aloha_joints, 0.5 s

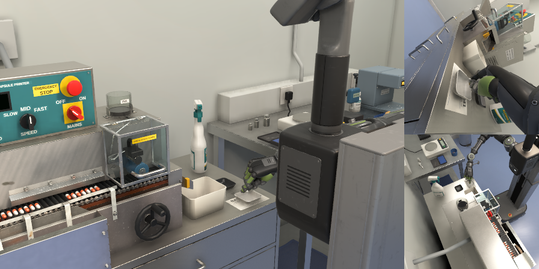R joints 65 90 91 113 -45 -27 -90, 452 -186 35, 39 12 -91, 32 91 26, 0, tips 23 68 101, 25 84 113, 6 50 71, -12 46 64, -26 44 58. Torso joints 760. Camera -482 719 671, 76 -57 -33, -60 -80 -1
[1.132, 1.571, 1.590, 1.976, -0.790, -0.467, -1.578, 0.00, 0.023, 0.068, 0.101, 0.025, 0.084, 0.113, 0.006, 0.050, 0.071, -0.012, 0.046, 0.064, -0.026, 0.044, 0.058, 0.760]

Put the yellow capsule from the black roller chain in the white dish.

[1.131, 1.563, 1.586, 1.972, -0.791, -0.460, -1.579, 0.00, 0.023, 0.070, 0.100, 0.024, 0.082, 0.113, 0.006, 0.050, 0.071, -0.012, 0.046, 0.064, -0.026, 0.044, 0.057, 0.760]
